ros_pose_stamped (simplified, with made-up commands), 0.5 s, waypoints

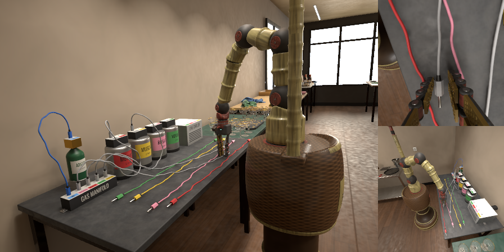R 414 -223 784, 1 0 -100, 98 -21 1, 28. Base. Camera -141 1105 1265, 50 -84 -21, -87 -50 -6
pose: {position: {x: 0.4143, y: -0.2227, z: 0.7838}, orientation: {x: 0.779, y: 0.627, z: 0.002, w: 0.002}}
gripper: {position: 0.0276}
base: {forward: 0.0000, left: 0.0000, turn_left: 0.000}

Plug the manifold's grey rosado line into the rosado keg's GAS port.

pose: {position: {x: 0.4094, y: -0.2219, z: 0.7797}, orientation: {x: 0.780, y: 0.626, z: 0.003, w: 0.004}}
base: {forward: -0.0001, left: -0.0006, turn_left: -0.001}
